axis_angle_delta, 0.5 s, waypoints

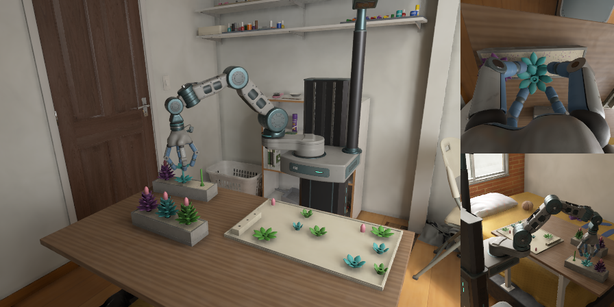R 468 -415 137, -4 4 -100, 62 78 1, 58, tips 0 -40 158, 38 0 157, 0 37 157, -38 0 158. Base. Camera 1450 539 601, -78 -55 -30, -57 82 -4

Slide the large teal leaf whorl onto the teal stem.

position: 0.0 0.0 -3.9; rotation: 0.00 -1.00 -0.02 0.5; gripper: 4.3; thumb: 0.0 0.1 0.0; index: -0.1 0.0 0.0; middle: 0.0 -0.3 -0.1; ring: 0.4 0.0 -0.1
base: 0.0 0.0 0.0
